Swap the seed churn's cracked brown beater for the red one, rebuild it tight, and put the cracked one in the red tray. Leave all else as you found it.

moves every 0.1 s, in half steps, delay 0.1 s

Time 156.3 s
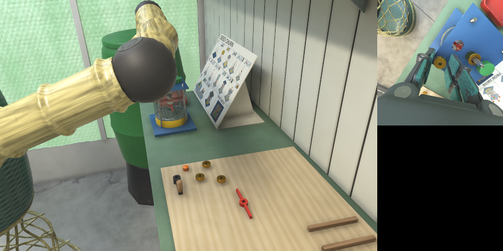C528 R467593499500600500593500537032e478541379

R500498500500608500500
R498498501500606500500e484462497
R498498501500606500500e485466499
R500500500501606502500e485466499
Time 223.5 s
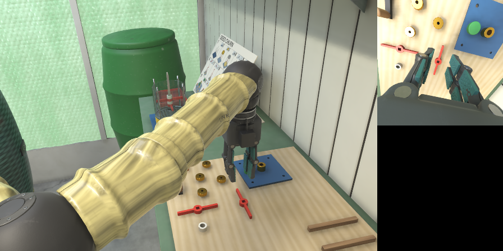C528 R526617398500600501598500519036e457563299

R504542482
R501526497
R500512500
hold
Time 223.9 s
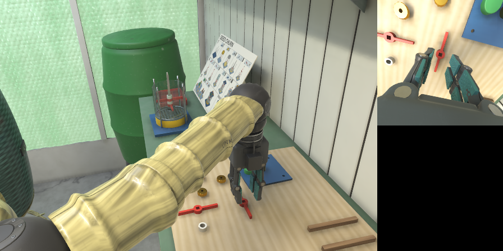C528 R528626392500600500598500518036e455567296

hold
R499498503
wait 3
R499498503
hold
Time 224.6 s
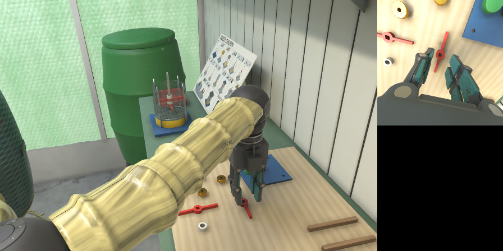C528 R528627391500600500598500518036e455567295

hold
hold
R496510508500498500500
R494520513
R495528510
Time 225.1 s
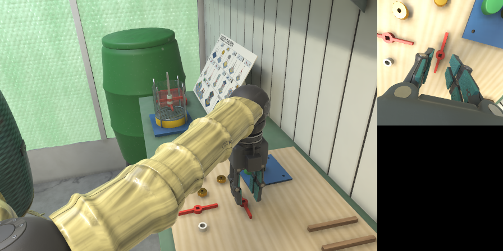C528 R528627392500600500598500519036e456567296

R497528505
R499522503
R499514503
hold
